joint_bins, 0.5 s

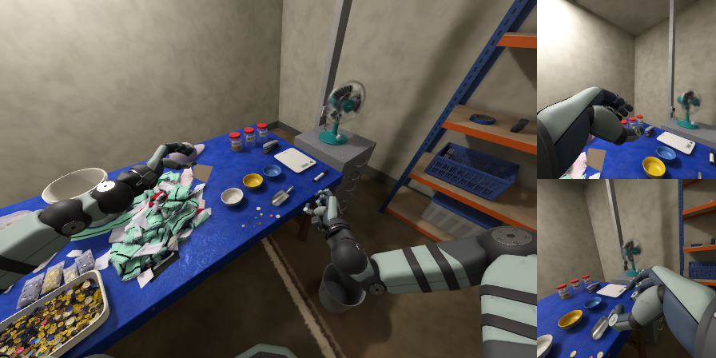R joints 100 38 45 134 -72 74 -68, 521 -77 1011, 65 65 -41, 76 -59 27, 19, tips 13 17 90, 14 61 91, 5 37 62, -8 34 55. L joints 127 90 61 125 10 18 -35, 540 283 1127, 63 -66 -41, -76 -41 -50, 30, tips 13 -19 104, 18 -60 105, 3 -61 105, -10 -61 102. Torso joints 682. Camera 137 11 1423, 74 8 -66, 11 -99 0

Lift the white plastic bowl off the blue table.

87 102 183 95 169 181 108 56 129 129 127 128 128 129 128 128 129 127 128 128 113 106 112 111 117 123 58 95 127 135 129 128 126 129 128 129 128 128 128 128 128
